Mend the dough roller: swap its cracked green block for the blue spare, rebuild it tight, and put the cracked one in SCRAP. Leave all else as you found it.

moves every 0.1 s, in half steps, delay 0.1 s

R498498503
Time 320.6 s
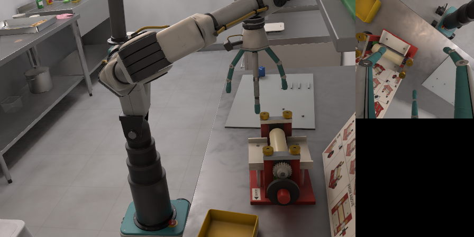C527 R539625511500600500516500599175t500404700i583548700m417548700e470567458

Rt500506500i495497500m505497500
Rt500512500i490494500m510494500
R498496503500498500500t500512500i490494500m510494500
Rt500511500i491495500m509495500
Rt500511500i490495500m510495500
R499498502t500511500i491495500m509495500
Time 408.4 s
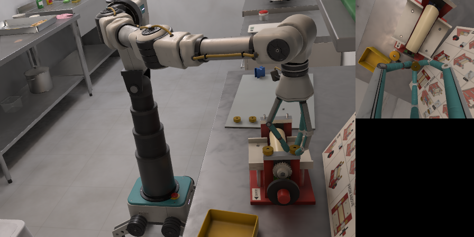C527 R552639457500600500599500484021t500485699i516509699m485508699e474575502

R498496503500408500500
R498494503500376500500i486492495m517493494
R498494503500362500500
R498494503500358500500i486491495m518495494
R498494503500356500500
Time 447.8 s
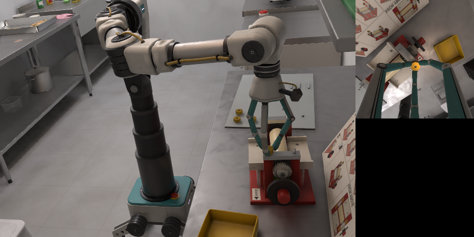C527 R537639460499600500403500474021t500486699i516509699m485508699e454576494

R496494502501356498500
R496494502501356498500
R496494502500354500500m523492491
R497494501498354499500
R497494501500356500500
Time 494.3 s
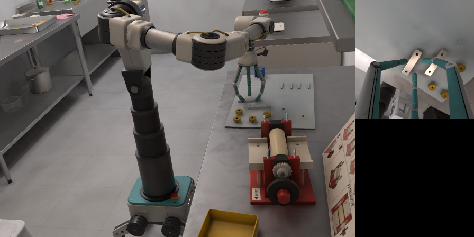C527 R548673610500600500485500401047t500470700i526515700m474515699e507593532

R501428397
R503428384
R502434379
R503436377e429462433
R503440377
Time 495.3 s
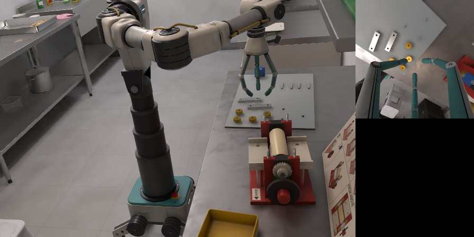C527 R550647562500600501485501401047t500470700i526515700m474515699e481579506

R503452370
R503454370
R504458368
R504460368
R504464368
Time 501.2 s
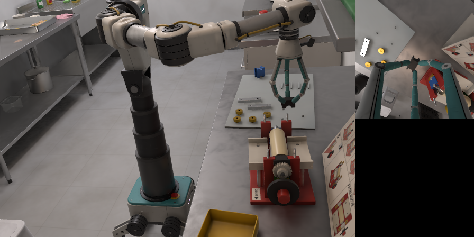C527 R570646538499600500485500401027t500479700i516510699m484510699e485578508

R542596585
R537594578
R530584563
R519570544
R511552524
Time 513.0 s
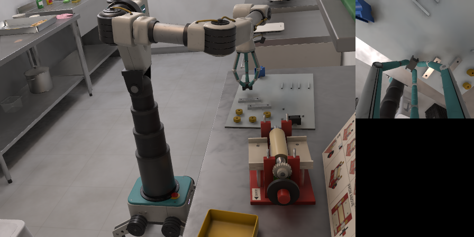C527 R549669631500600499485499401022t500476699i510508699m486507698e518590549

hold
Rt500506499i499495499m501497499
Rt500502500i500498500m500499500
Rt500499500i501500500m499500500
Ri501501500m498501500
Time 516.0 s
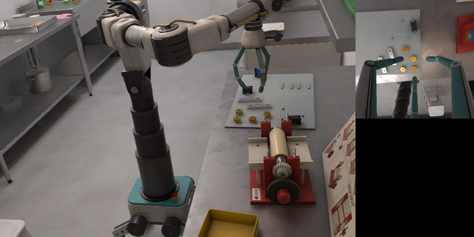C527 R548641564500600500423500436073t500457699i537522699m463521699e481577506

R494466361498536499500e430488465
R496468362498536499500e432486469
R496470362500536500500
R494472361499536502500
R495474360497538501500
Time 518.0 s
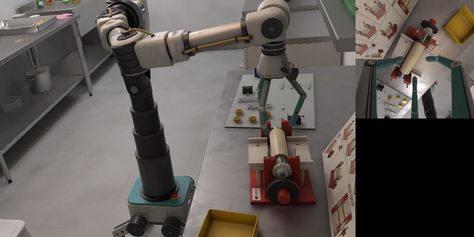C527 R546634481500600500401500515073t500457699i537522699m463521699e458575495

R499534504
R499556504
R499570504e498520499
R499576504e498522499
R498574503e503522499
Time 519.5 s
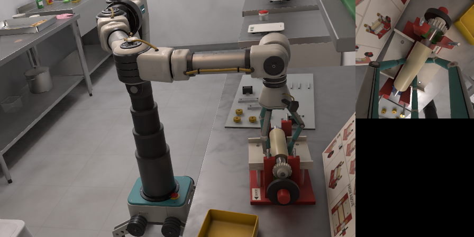C527 R546656482500600500401500515053t500468700i529517699m472517700e457581495

R496496502t500499500i496497500m504497500
R495496504i496497500m505496500
Ri496497500m505496500
R496494502i496497500m505496500
R496494502i496497500m505496500
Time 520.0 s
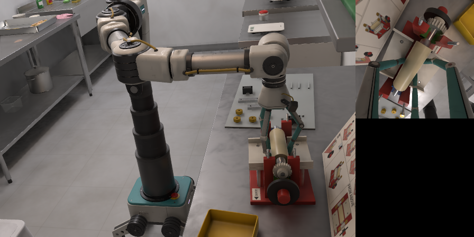C527 R546656482500600500401500515047t500465700i524515700m477514700e457581495

Ri495497500m506496499
R495494504i495497500m506496499
Ri495496500m506495499
Rt500502499i495496499m506495499
R495494504t500502499i494496499m506495499
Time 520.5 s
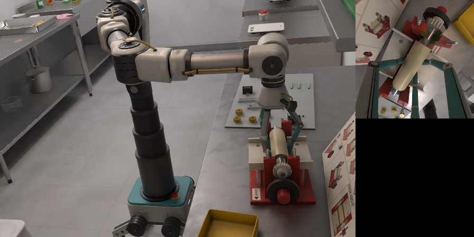C527 R545655482500600500401500515041t500464700i519512700m482512700e456581495

Rt500501499i494495499m506495499
Rt500501500m506495499
R498492503t500501500i495496499m506495499
R498492503t500501500i495496499m506495499
Rm506495499
R498494503i495495499m507494498
Rt500501499i495495499m507494498
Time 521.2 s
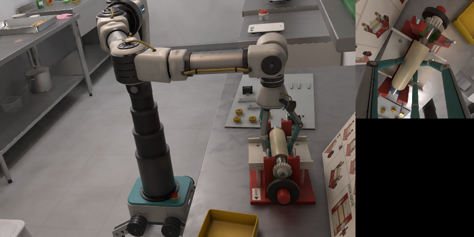C527 R545655482500600500401500515035t500460700i513509700m488509701e456581495

Ri494495499
Rt500501500i494495499m507494499
Rt500501500i494495499
Ri494495499m507494499
Rt500501500i493494499
Rm506494498
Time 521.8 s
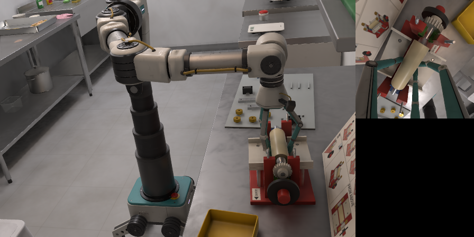C527 R544655482500600500401500515030t500459700i509507701m492507702e456581495

Rt500505499i492493496m509492495
Rt500514497i483488491m519486490
Rt500523495i474482485m528481484
R502482504t500524494i473481484m529480483
R501464503t500524495
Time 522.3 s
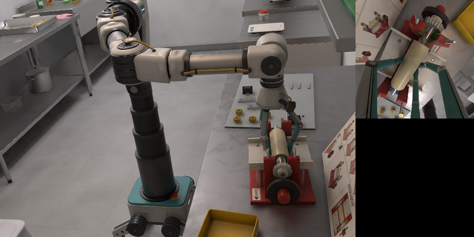C527 R544656482499600500401499515023t500461699i505506700m496506700e456581495

R501442503m528480484
R498424506
R498402511
R502386518
R507382536498502499500
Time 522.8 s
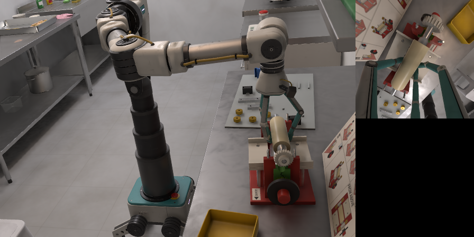C527 R545644482500600500401500515023t500461699i505506699m497505700e456578495

R514386562
R521402591500504500500
R527422611e538474516
R531446626500504500500e544480517
R532468632e545488518
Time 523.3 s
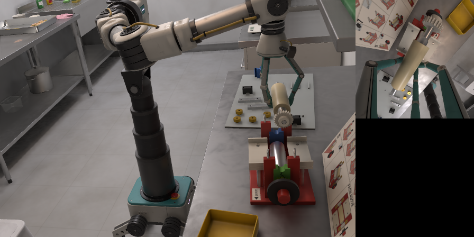C527 R550624500500600500402500517023t500461699i505506699m497505700e463571497

R533484635501504498500e547494519
R534498636501504498500
R534506636
R534512636
R534518633500502500500
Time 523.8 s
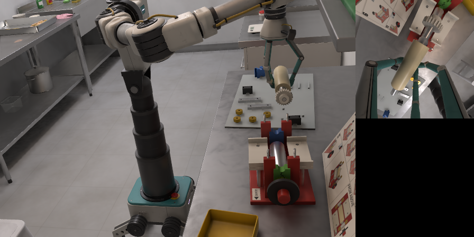C527 R557624525500600500402500519023t500461699i505506699m497505700e472570501

R534522633501504498500
R532528632
R531530631499504497500
R532534629
R532536629e565516550
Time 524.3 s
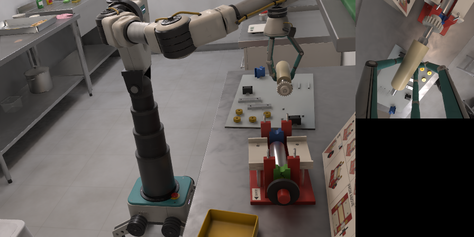C527 R564631552500600500402500522023t500461699i505506699m497505700e486573509

R533540628501502498500e564518555
R531542626501504498500e564518559
R532542625e565518568
R529548625e565522572
R531550624501502498500e561526574
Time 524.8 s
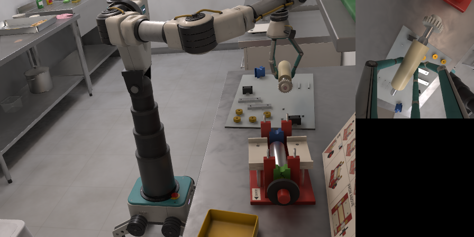C527 R572641578499600500403500524023t500461699i505506699m497505700e501576522

R529554623501504498500e557530577
R530556621e556530583
R529558618499504497500
R528562617
R528566613499504497500
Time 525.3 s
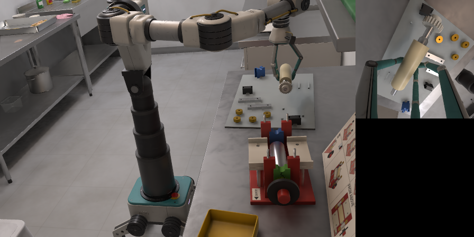C527 R579656606499600500403499526023t500461699i505506699m497505700e516583544

R524568600
R518570582
R511564555499502497500
R504556529
R501542513
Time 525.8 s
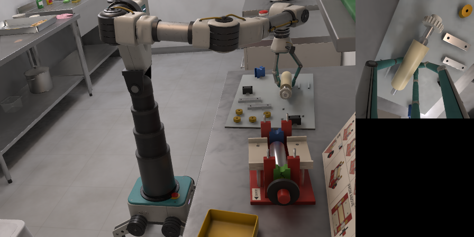C527 R583670621499600500404499528023t500461699i505506699m497505700e521590557

R498530503
R497516501
hold
R497502501t500521496i478485488m522483487
Rt500511498i499497496m501496496
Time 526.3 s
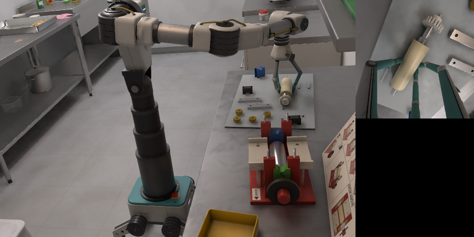C527 R584677621500600500404500528023t500461699i505506699m497505700e521594559

R498496503t500501500i524511500m475511500
Rt500497500i532515500m467515500
R499494502500500500500t500496501i533515501m465515500
R499496502t500496501i515508500m484508500
R502498501t500499500i503502500m497502500
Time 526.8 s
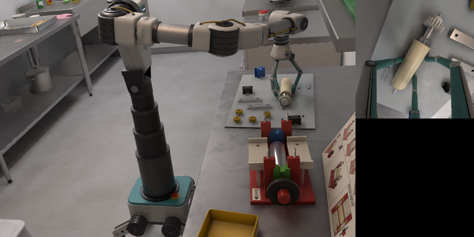C527 R584676622500600500404500528074t500457700i538522699m462521699e521594559

R502498501i498499500
R502498501
R502496501
hold
R502496501
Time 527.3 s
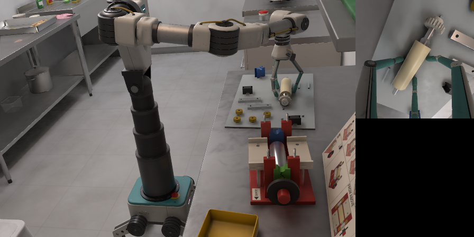C527 R584676621500600500404500528074t500457699i538522699m462522700e521594559

hold
R502496501
hold
R502496501
hold
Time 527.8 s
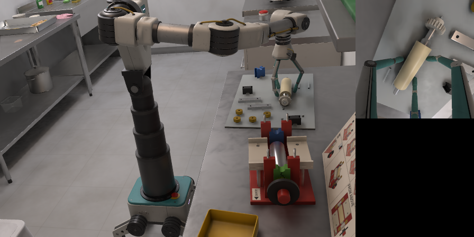C527 R585676621500600500404500528074t500457699i538522699m462522700e521594559

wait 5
R499498502
hold
hold
R499480502
R499460502t500503500i498499500m503499500
R499438502500498500500t500508500i493496500m507496500
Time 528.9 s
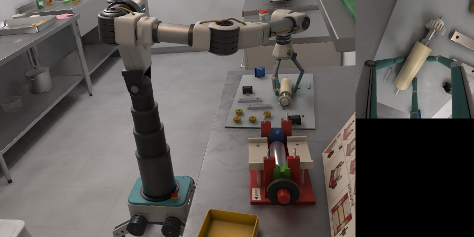C527 R585675621500600500404500528074t500457699i538522699m462522700e521593560

R497428498500496500500t500512500i490494500m510494500
R492422480500484500500t500502500i497499500m503498500
R487424455500472500500t500509498i488493497m512493497
R478428421500464500500t500503500i497498500m503498500
R472434397500460500500t500506499i493496499m507496499
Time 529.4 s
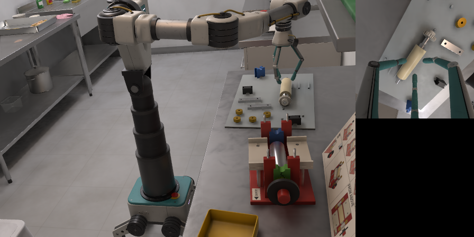C527 R584660616500600500402500518046t500470698i525515698m475514698e521586555

R468440382500460500500t500513497i485491496m516491496
R467446377499460502500t500499501i502501501m498501501
R466452374499462502500t500494502
R467454372499464502500
R466458371499466502500
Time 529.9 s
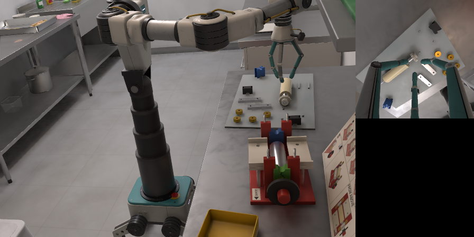C527 R578649591500600500401500489045t500471699i525514699m475514700e511580535

R466460371499466502500
R466462371500466500500
R466464371500466500500
R464468370500466500500
R464468370499466502500
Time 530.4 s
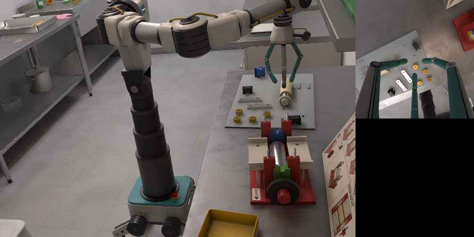C527 R571641563500600501406501465048t500470699i526515699m474515700e497577518

R464470370497466501500
R465470369497466501500
R465472369498466499500
R465472369500466500500
R465474369500466500500
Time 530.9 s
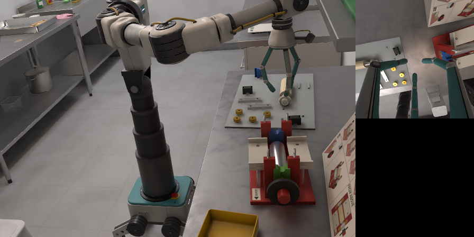C527 R564635535500600500418500443048t500470699i526515699m474515700e482575506

R465476369499466502500e445486471
R465478369499466502500
R465478369497466501500
R463480367498466499500
R463482367498464499500
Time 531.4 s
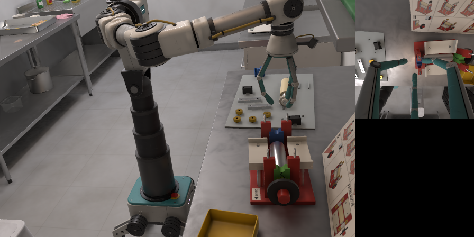C527 R556631504500600500436500423048t500470699i526515699m474515700e468573499

R463484367500464500500
R463488367500462500500
R463492367500462500500
R463498367497460501500
R465506376497458501500
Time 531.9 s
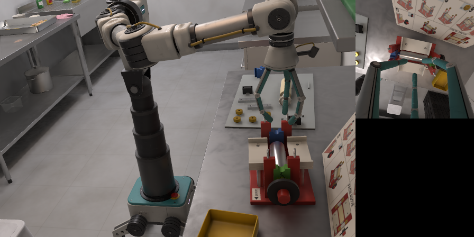C527 R550629478500600501456501410048t500470699i526515699m474515700e464572497

R471514389497456501500
R478522418498462499500
R484526448498470499500
R489520476498480499500
hold
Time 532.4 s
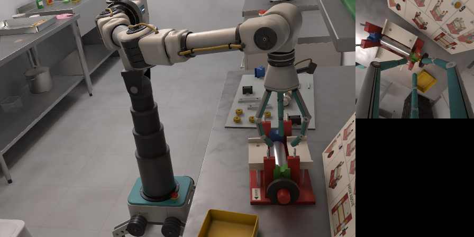C527 R545634458500600500483501401048t500470699i526515699m474515700e465573498

R497500501
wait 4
R497496505
hold
R497496505
hold
R498496506
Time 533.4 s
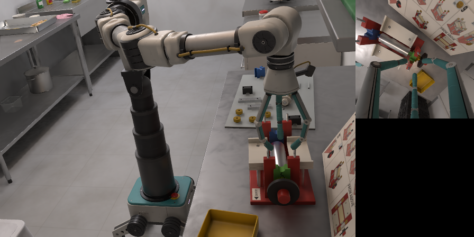C527 R545634457500600500485500401048t500470699i526515699m474515700e464573498

hold
hold
R496516502
R496536502
R496560502
R498572503
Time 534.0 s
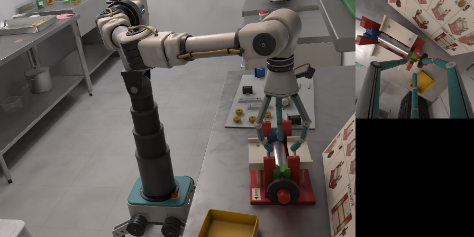C527 R545636457500600500485500401048t500470699i526515699m474515700e464574497

R498578503
R498576503
R496562502
R498546503
R498524503
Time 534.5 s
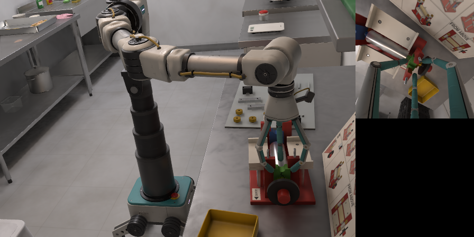C527 R545652457500600500485500401048t500470699i526515699m474515700e463580497

R498510503
hold
Rt500503500i498499500m503498500
Rt500505500i496498500m505497500
Rt500505500i496498500m505497500
